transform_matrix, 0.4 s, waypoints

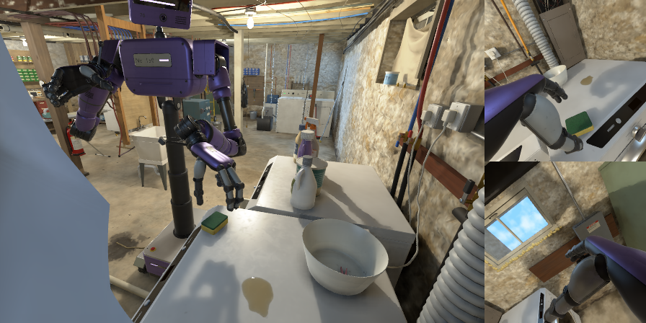R 608 14 1507, 44 82 -36, 88 -48 -3, 168, tips 26 -19 216, 37 182 218, 7 183 219, -22 184 213, -49 181 180. L 651 632 1115, 28 16 -95, -20 -96 -22, 136, tips 27 -2 218, 41 -163 220, 11 -167 219, -17 -70 116, -37 -68 104. Camera 1301 957 1585, -88 -29 -38, -32 95 1
right matrix: 0.204 0.875 0.439 0.608 0.304 -0.483 0.821 0.014 0.931 -0.034 -0.364 1.507; gripper: 0.168; thumb: 0.026 -0.019 0.216; index: 0.037 0.182 0.218; middle: 0.007 0.183 0.219; ring: -0.022 0.184 0.213; little: -0.049 0.181 0.180
left matrix: 0.941 -0.197 0.276 0.651 -0.246 -0.956 0.159 0.632 0.233 -0.217 -0.948 1.115; gripper: 0.136; thumb: 0.027 -0.002 0.218; index: 0.041 -0.163 0.220; middle: 0.011 -0.167 0.219; ring: -0.017 -0.070 0.116; little: -0.037 -0.068 0.104

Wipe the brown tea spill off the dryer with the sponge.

right matrix: 0.203 0.876 0.438 0.608 0.303 -0.481 0.822 0.014 0.931 -0.034 -0.363 1.507; thumb: 0.026 -0.018 0.216
left matrix: 0.941 -0.187 0.282 0.668 -0.239 -0.957 0.163 0.635 0.239 -0.221 -0.946 1.083; gripper: 0.103; thumb: 0.027 -0.020 0.218; index: 0.041 -0.145 0.220; middle: 0.011 -0.147 0.219; little: -0.036 -0.068 0.104
